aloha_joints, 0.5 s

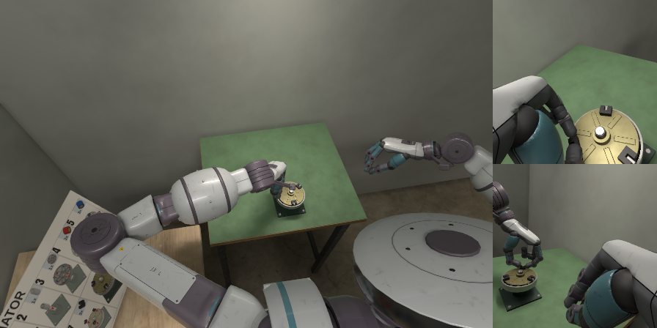R joints 50 76 -21 126 108 -46 -3, 564 -223 185, -8 50 -86, 75 60 28, 0, tips 20 51 152, 30 65 155, 5 64 154. L joints 107 58 -89 131 56 -59 62, 587 87 81, -11 -16 -98, -93 38 4, 4, tips 25 -39 133, 27 -73 136, 9 -55 83. Torso joints 429. Base. Camera 45 285 1029, 58 -8 -81, -13 -99 0
[1.869, 1.014, -1.561, 2.292, 0.978, -1.029, 1.090, 0.04, 0.025, -0.039, 0.133, 0.027, -0.073, 0.136, 0.009, -0.055, 0.083, 0.880, 1.327, -0.375, 2.197, 1.885, -0.797, -0.048, 0.00, 0.020, 0.051, 0.152, 0.030, 0.065, 0.155, 0.005, 0.064, 0.154, 0.429, 0.000, 0.000, 0.000]

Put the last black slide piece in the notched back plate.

[1.868, 1.014, -1.560, 2.294, 0.973, -1.035, 1.100, 0.04, 0.025, -0.038, 0.133, 0.027, -0.074, 0.136, 0.009, -0.054, 0.084, 0.880, 1.327, -0.375, 2.197, 1.884, -0.797, -0.048, 0.00, 0.021, 0.053, 0.152, 0.030, 0.063, 0.155, 0.006, 0.063, 0.154, 0.429, 0.000, 0.000, 0.000]
